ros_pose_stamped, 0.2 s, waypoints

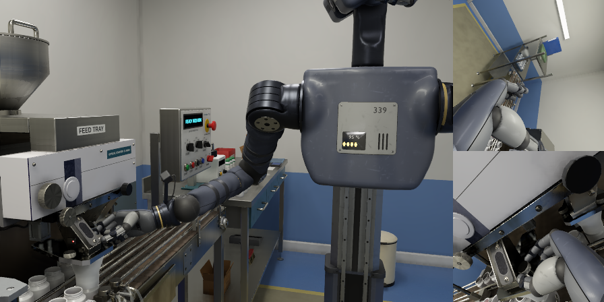R 259 -590 1067, 92 -28 -27, -29 -96 -2, 13, tips 15 27 125, 16 65 125, 7 44 65, -10 40 57, -22 40 52. L 357 -32 1602, 29 -95 13, -88 -21 42, 96, tips 15 12 123, 21 -106 124, 4 -106 125, -13 -107 122, -28 -104 102. Camera 1020 -70 1380, -96 -27 -12, -27 96 0
right_pose: {position: {x: 0.2587, y: -0.5901, z: 1.0669}, orientation: {x: 0.787, y: -0.123, z: 0.599, w: 0.084}}
right_gripper: {position: 0.0129}
right_thumb: {thumb_x: 0.0148, thumb_y: 0.0266, thumb_z: 0.1246}
right_index: {index_x: 0.0158, index_y: 0.0652, index_z: 0.1247}
right_middle: {middle_x: 0.0066, middle_y: 0.0439, middle_z: 0.0645}
right_ring: {ring_x: -0.0095, ring_y: 0.0403, ring_z: 0.0574}
right_little: {little_x: -0.0216, little_y: 0.0402, little_z: 0.0521}
left_pose: {position: {x: 0.3574, y: -0.0325, z: 1.6018}, orientation: {x: 0.603, y: -0.270, z: 0.494, w: 0.566}}
left_gripper: {position: 0.0960}
left_thumb: {thumb_x: 0.0150, thumb_y: 0.0120, thumb_z: 0.1231}
left_index: {index_x: 0.0211, index_y: -0.1056, index_z: 0.1242}
left_middle: {middle_x: 0.0040, middle_y: -0.1062, middle_z: 0.1253}
left_ring: {ring_x: -0.0126, ring_y: -0.1069, ring_z: 0.1215}
left_little: {little_x: -0.0282, little_y: -0.1044, little_z: 0.1022}

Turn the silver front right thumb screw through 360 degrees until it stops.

right_pose: {position: {x: 0.2591, y: -0.5885, z: 1.0660}, orientation: {x: 0.778, y: -0.181, z: 0.588, w: 0.125}}
right_gripper: {position: 0.0000}
right_thumb: {thumb_x: 0.0149, thumb_y: 0.0333, thumb_z: 0.1246}
right_index: {index_x: 0.0148, index_y: 0.0637, index_z: 0.1256}
right_middle: {middle_x: 0.0057, middle_y: 0.0430, middle_z: 0.0747}
right_ring: {ring_x: -0.0096, ring_y: 0.0405, ring_z: 0.0666}
right_little: {little_x: -0.0210, little_y: 0.0393, little_z: 0.0594}
left_pose: {position: {x: 0.3582, y: -0.0312, z: 1.6013}, orientation: {x: 0.603, y: -0.269, z: 0.494, w: 0.566}}
